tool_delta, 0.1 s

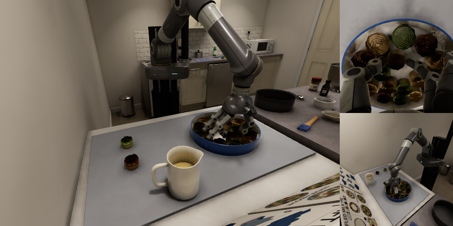R 251 378 572, -4 100 0, -100 -4 -7, 46, tips 0 -36 176, 30 113 166, 0 33 178, -30 114 166. Base. Camera 435, -2 43 90, 100 4 0

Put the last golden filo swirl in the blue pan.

R500500498500500500502t500498500i500500500m500501500r500500500 B500500500
